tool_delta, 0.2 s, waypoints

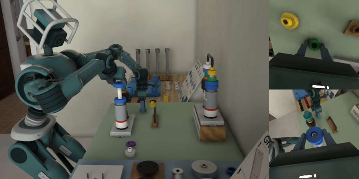R -91 346 1247, 21 66 72, 96 0 -28, 56. L 22 580 1504, 0 100 0, -9 0 -100, 43. Base. Camera 596, -1 29 96, 100 5 0

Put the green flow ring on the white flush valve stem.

R482500515500500500493 L500500500500500500488 B500500500
